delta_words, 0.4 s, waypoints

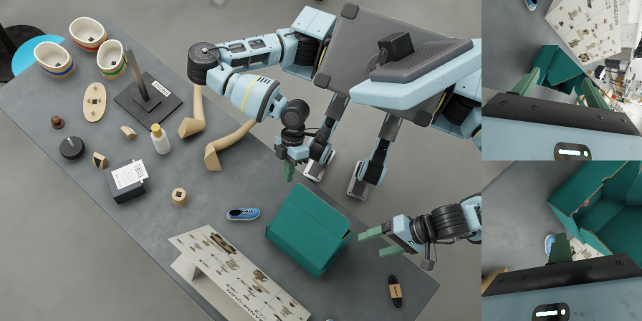R 117 1315 550, -6 82 -57, 49 -48 -73, 0. L 322 1213 315, -69 72 -7, -71 -65 28, 82. Base. Camera 1456, -2 91 42, 100 2 0

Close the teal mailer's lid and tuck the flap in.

R left 58 up 30 near 30 tipaway 8 tipright 25 L right 1 up 44 near 17 tipaway 18 B500500500
